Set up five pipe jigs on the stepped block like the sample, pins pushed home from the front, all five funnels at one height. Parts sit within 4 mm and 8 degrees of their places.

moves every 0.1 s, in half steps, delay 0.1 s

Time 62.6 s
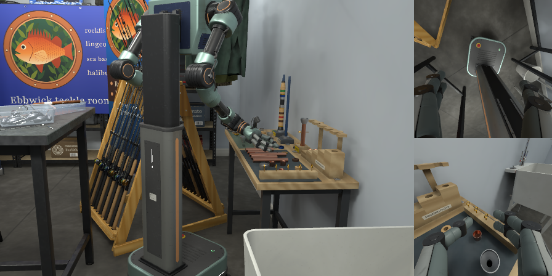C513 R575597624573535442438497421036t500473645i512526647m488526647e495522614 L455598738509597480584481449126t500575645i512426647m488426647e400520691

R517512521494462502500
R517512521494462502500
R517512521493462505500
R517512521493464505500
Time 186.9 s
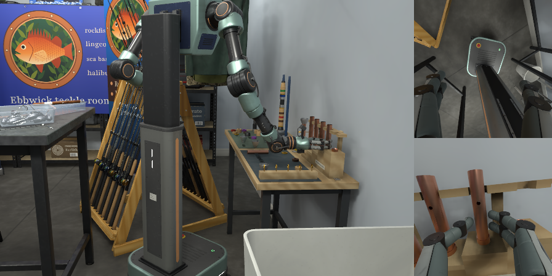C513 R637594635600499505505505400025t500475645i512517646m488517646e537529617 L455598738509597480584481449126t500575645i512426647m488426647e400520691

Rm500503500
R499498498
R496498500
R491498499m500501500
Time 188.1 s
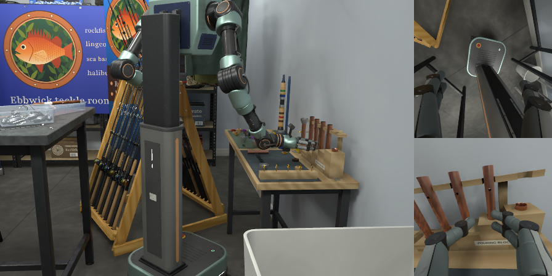C513 R622597640598513517516510402029t500477645i512522646m488523646e527524607 L455598738509597480584481449126t500575645i512426647m488426647e400520691

R477528539507476527500
R475526540507474527500
R474524538505474528500
R475522540505476528500
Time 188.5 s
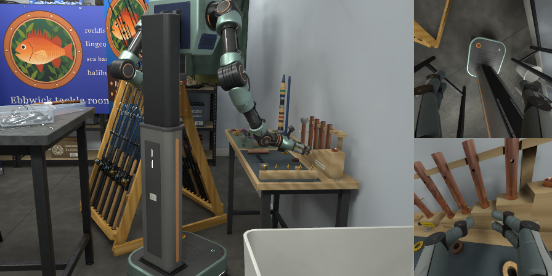C513 R616605649588531536531519407030t500476645i512523646m488523646e527522604 L455598738509597480584481449126t500575645i512426647m488426647e400520691

R478518541505476528500
R476518542501476530500
R473518545500480532500
R471518550498482533500
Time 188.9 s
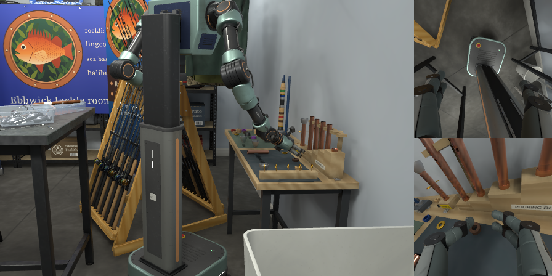C513 R610610660570550552541531414030t500476645i512523646m488523646e530518600 L455598738509597480584481449126t500575645i512426647m488426647e400520691

R469518551496484534500
R465516553492486533500
R461512554490490534500
R462508552487496531500
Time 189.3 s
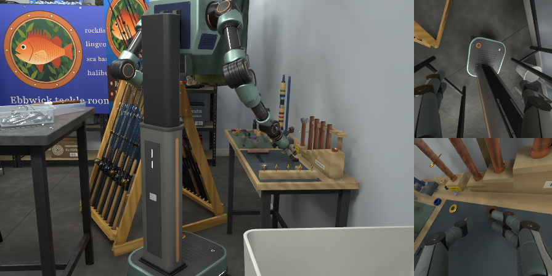C513 R602615671549568555541537417030t500476645i512523646m488523646e532519601 L455598738509597480584481449126t500575645i512426647m488426647e400520691

R462504550483498528500
R458500551481502527500
R452496553479506528500
R451494554476508527500
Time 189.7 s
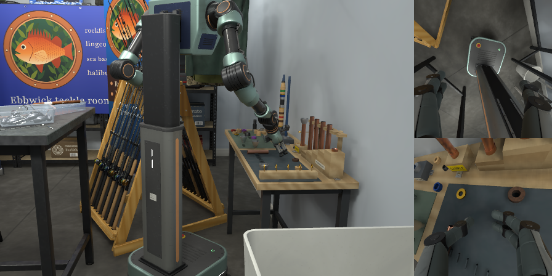C513 R594616680536581545533534412030t500476645i512523646m488523646e531522604 L455598738509597480584481449126t500575645i512426647m488426647e400520691

R449492550474510526500
R449492544474512526500
R447492540474512526500
R448496538474512526500
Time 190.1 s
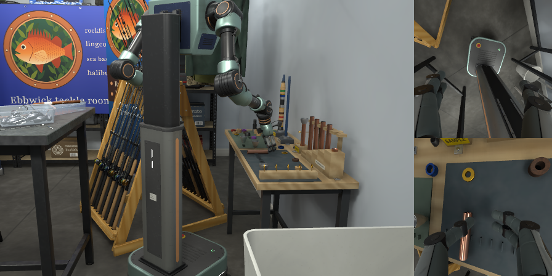C513 R581614692520595524519520404030t500476645i512523646m488523646e523531620 L455598738509597480584481449126t500575645i512426647m488426647e400520691

R446498537475512523500
R445498535475510523500
R447496530477510522500
R461496522483506517500
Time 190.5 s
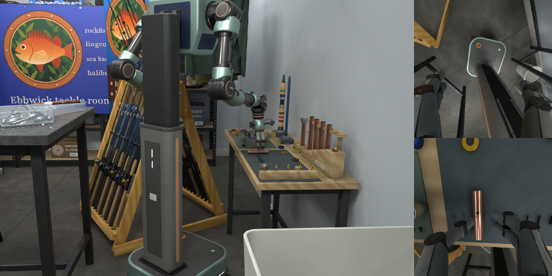C513 R570614698507600506509506401030t500476645i512523646m488523646e518536633 L455598738509597480584481449126t500575645i512426647m488426647e400520691

R475496514491504510500
R488498507
R496498501498500501500
hold
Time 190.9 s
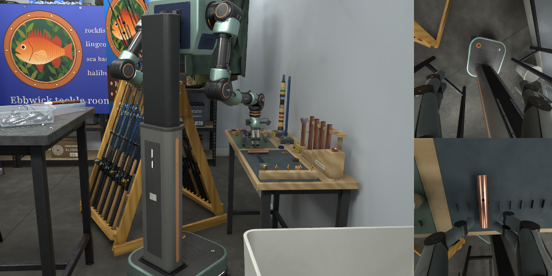C513 R565613701500600500506500400030t500476645i512523646m488523646e515538642 L455598738509597480584481449126t500575645i512426647m488426647e400520691

hold
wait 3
R501500497
hold
hold
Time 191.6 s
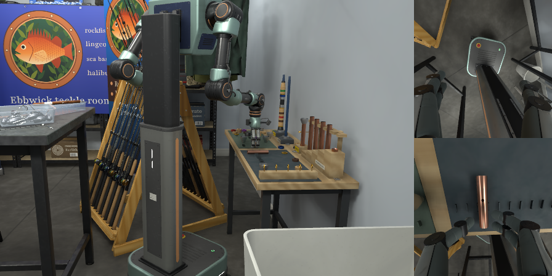C513 R566614701500600500506500400030t500476645i512523646m488523646e516538642 L455598738509597480584481449126t500575645i512426647m488426647e400520691

hold
R499504498
R501512497
R500522496
R500530496
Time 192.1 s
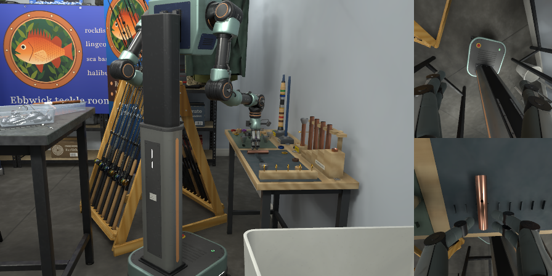C513 R566616700500600500506500400030t500476645i512523646m488523646e516538642 L455598738509597480584481449126t500575645i512426647m488426647e400520691

R499530496
R499524498
R500514500
R500508500
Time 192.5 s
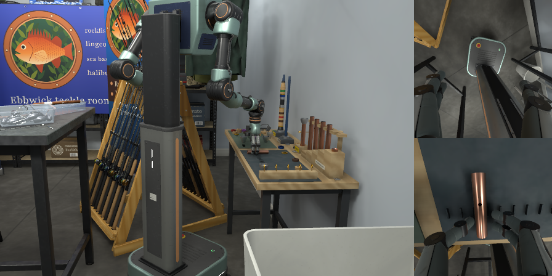C513 R566622700500600500506500400030t500476645i512523646m488523646e517538642 L455598738509597480584481449126t500575645i512426647m488426647e400520691

hold
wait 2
Rt500504500i500496500m500496500
hold
Rt500504501
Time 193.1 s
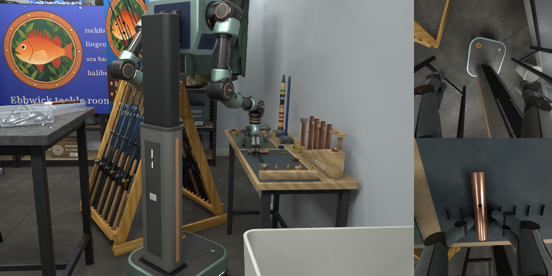C513 R566622700500600500506500400029t500476645i512523646m488522646e517538643 L455598738509597480584481449126t500575645i512426647m488426647e400520691

Rt500498500i500496500m500496500
Rt500497500i500496500m500496500
hold
Ri500496500m500496500
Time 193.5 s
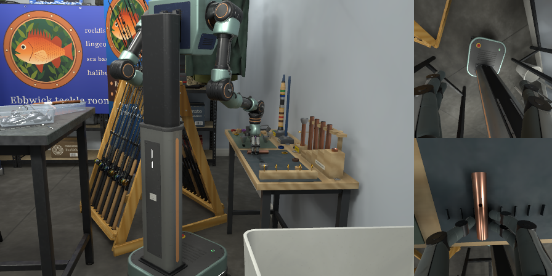C513 R566622700500600500506500400024t500475645i512517646m488516646e517538643 L455598738509597480584481449126t500575645i512426647m488426647e400520691

Ri500499500m500496500
Ri500501500m500496500
Rm500496500
Rm500496500
Rm500496500
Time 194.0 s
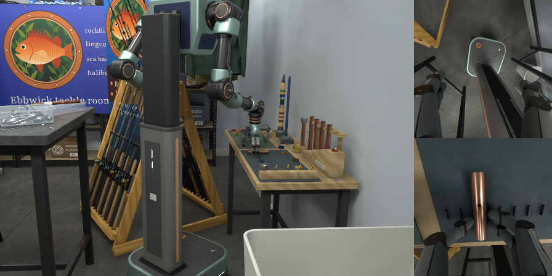C513 R566622700500600500506500400023t500475645i512517646m488513646e517538643 L455598738509597480584481449126t500575645i512426647m488426647e400520691

Rt500502500i500499500m500499500
Rt500509497i500494498m500494497
Rt500515495i500489496m500489495
Rt500517494i500488495m500487494
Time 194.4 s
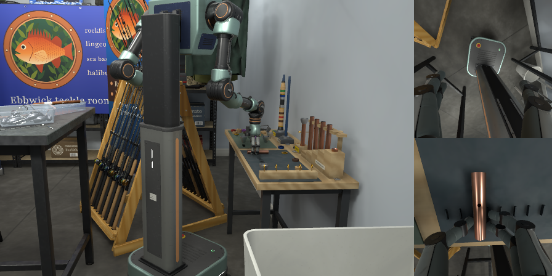C513 R566622700500600500506500400021t500476645i512517646m488512647e517538643 L455598738509597480584481449126t500575645i512426647m488426647e400520691

R500496500i500489496m500486494
R500490500i500490497
R503482497502500499500
R510470492504500499500
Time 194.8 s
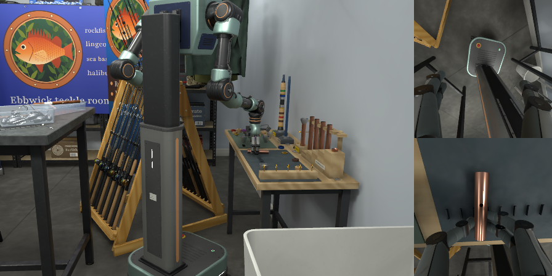C513 R566621700500600500506500400017t500479644i512514645m488511646e517538642 L455598738509597480584481449126t500575645i512426647m488426647e400520691

R522472478510498492500
R537484464516494485500
R552494451520490481500
R559498448525488477500
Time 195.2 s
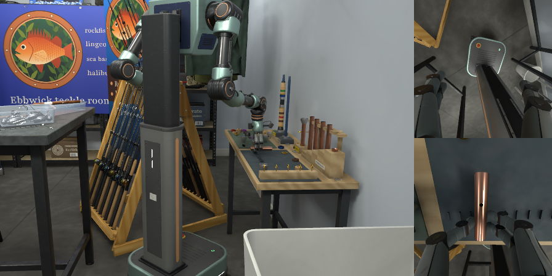C513 R572616694508599509510508401017t500479644i512513645m488511646e520535628 L455598738509597480584481449126t500575645i512426647m488426647e400520691

R558500447527488476500
R554498446528486478500
R551498445525486477500
R552500441525488475500
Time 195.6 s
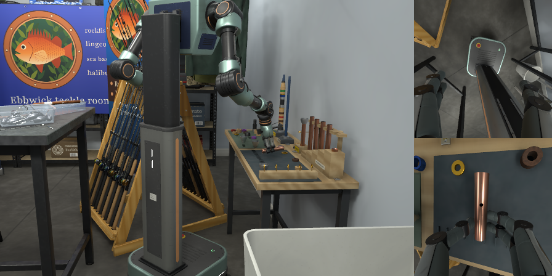C513 R584616684521594527521523405017t500479644i512513646m488511646e527528612 L455598738509597480584481449126t500575645i512426647m488426647e400520691

R553498438526490473500
R553494434525492471500
R550490435520496470500
R544488437516500470500
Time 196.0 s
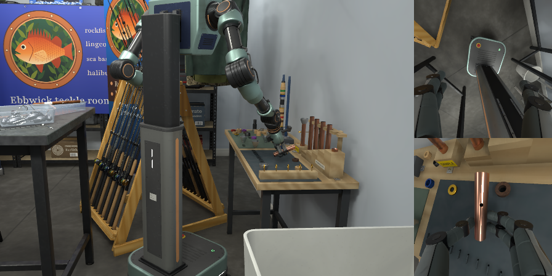C513 R597616669537580547535535413017t500479644i512513646m488511646e535515597 L455598738509597480584481449126t500575645i512426647m488426647e400520691

R541486441513502469500
R537484442510506466500
R536482438507510465500
R534480439505514464500
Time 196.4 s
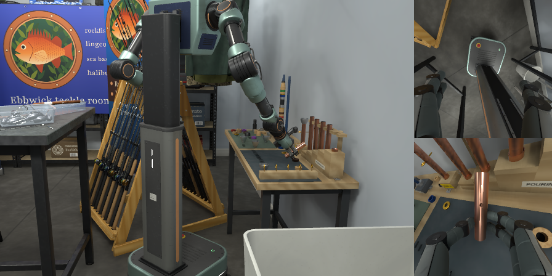C513 R605612657553566553541534416017t500479644i512513646m488511646e536512595 L455598738509597480584481449126t500575645i512426647m488426647e400520691

R528476441503516464500
R526476447499518466500
R524474447497520467500
R521474451496522469500
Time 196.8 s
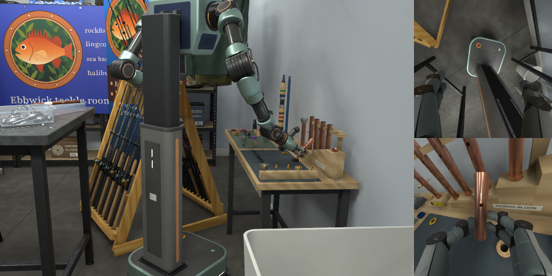C513 R613607643574548547539525412017t500479644i512513646m488511646e533512594 L455598738509597480584481449126t500575645i512426647m488426647e400520691

R521472451494522470500
R523470454494522470500
R523468454494524468500
R522464457493524471500
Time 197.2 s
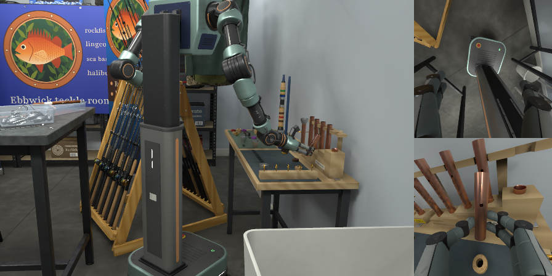C513 R618601632590530532529514405016t500479644i512513646m488511646e530514596 L455598738509597480584481449126t500575645i512426647m488426647e400520691

R522462457493524471500
R522462457493522471500
R524464463494520474500
R531470475496514480500
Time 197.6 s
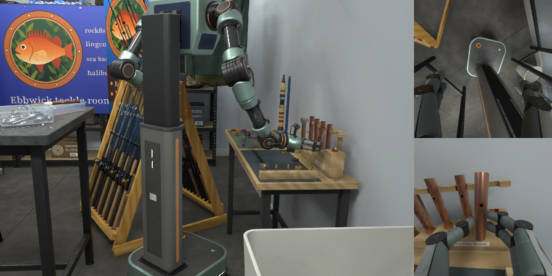C513 R623593621598510514514504401016t500479644i512513645m488511646e530517599 L455598738509597480584481449126t500575645i512426647m488426647e400520691

R535478484497510486500
R530488494
R522496500499502498500
hold
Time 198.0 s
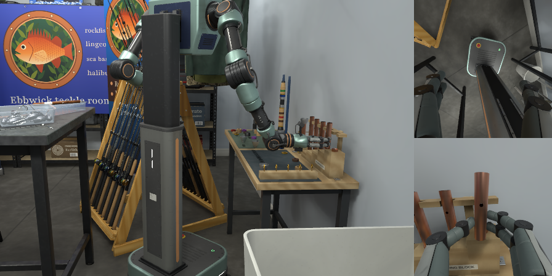C513 R630588616600500506506500400016t500479644i512513645m488511646e534519601 L455598738509597480584481449126t500575645i512426647m488426647e400520691

R501498502
hold
hold
hold
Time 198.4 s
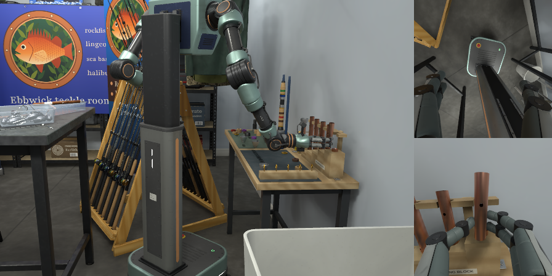C513 R632588616600500506506500400016t500479644i512513645m488511646e535519602 L455598738509597480584481449126t500575645i512426647m488426647e400520691

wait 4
R497498503
hold
hold
R505496502497502499500
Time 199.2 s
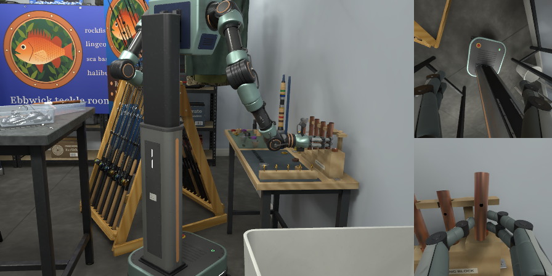C513 R631588617600500506506500400016t500479644i512513645m488511646e535519602 L455598738509597480584481449126t500575645i512426647m488426647e400520691

R512496504496502500500
R520494503493504499500
R527494502490506496500
R527496502491506495500
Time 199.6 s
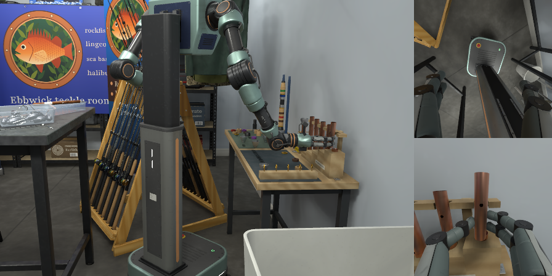C513 R636587617600499503503495400016t500479644i512513645m488511646e537520604 L455598738509597480584481449126t500575645i512426647m488426647e400520691

R520498503495506498500
R510502503496502500500
R503504503497500499500
R498508501
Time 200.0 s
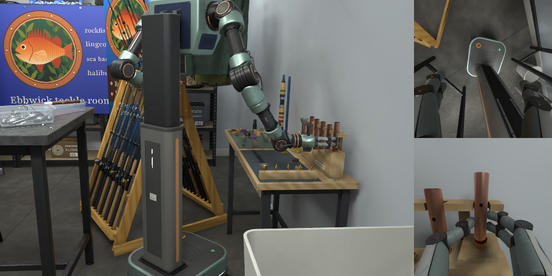C513 R639588617600497501500492400016t500479644i512513645m488511646e539522607 L455598738509597480584481449126t500575645i512426647m488426647e400520691

R498508501
R498506501
R499504503
R498504501
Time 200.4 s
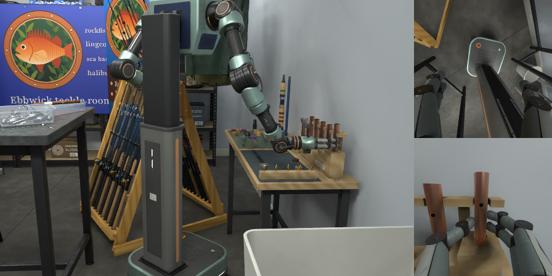C513 R639590617600497501500492400016t500479644i512513645m488511646e539524609 L455598738509597480584481449126t500575645i512426647m488426647e400520691

R498502501
hold
hold
R498502501t500522491i500485494m500479490
R498506501t500526488i500481492m500476488
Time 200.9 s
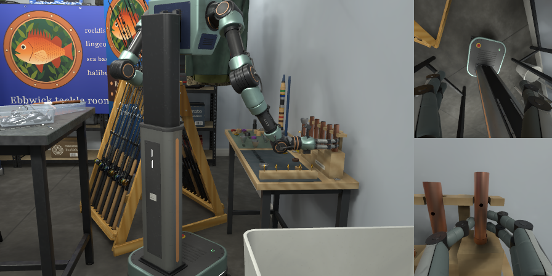C513 R639590617600497501500492400016t500479644i512513645m488511646e539524609 L455598738509597480584481449126t500575645i512426647m488426647e400520691

R498512501t500527487i500481491m500475487
R500518500t500527487i500481491
R500522500
R498524501
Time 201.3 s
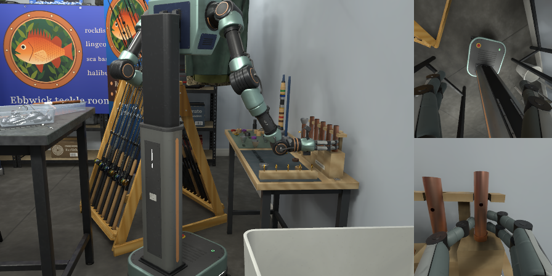C513 R639592617600496501500492400015t500479644i512513645m488511646e540526613 L455598738509597480584481449126t500575645i512426647m488426647e400520691

R498522501
R498516501
hold
R497514499
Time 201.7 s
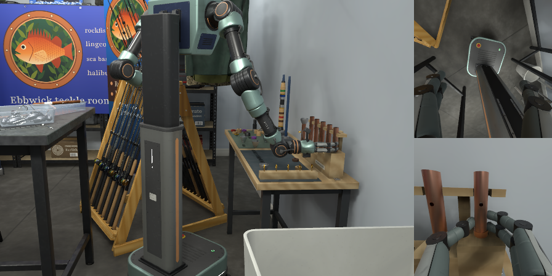C513 R639593617600496501500491400015t500480644i512513645m488511646e541527615 L455598738509597480584481449126t500575645i512426647m488426647e400520691

hold
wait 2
R498510501
R498506501
R498500501
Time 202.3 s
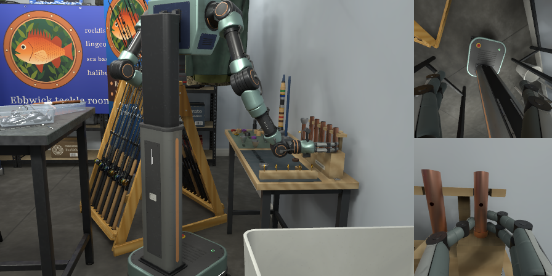C513 R639593617600496501500491400015t500480644i512513645m488511646e541527615 L455598738509597480584481449126t500575645i512426647m488426647e400520691

R498494501
R498490501
R498488501
hold
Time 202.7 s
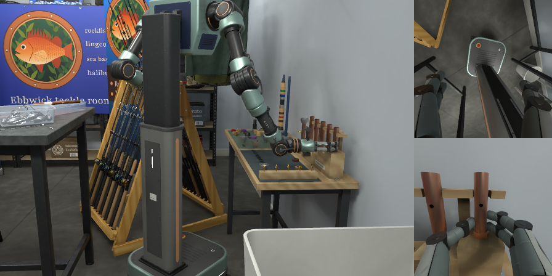C513 R639593617600497500500492400015t500480644i512513645m488511646e540526612 L455598738509597480584482449126t500575645i512426647m488426647e400520691

hold
hold
hold
hold
